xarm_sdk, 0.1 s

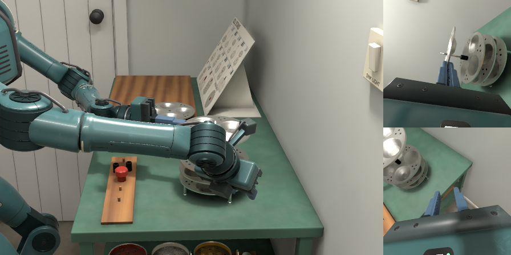R 607 -473 126, 50 46 -74, 69 -72 2, 32. L 539 -202 159, 87 -49 1, 2 2 -100, 3. Base. Camera 305 -1276 628, 22 89 -40, 97 -23 2
right.set_servo_cartesian([606.9, -473.4, 126.4, 178.5, -42.5, 45.0])
right.set_gripper_position(250)
left.set_servo_cartesian([538.9, -202.4, 159.1, -89.6, 1.6, -119.4])
left.set_gripper_position(20)
base.move(0.0, 0.0, 0.0)

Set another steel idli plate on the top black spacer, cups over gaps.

right.set_servo_cartesian([606.9, -473.4, 126.5, 178.5, -42.5, 45.0])
left.set_servo_cartesian([538.7, -202.6, 157.3, -89.4, 1.6, -119.4])
left.set_gripper_position(0)
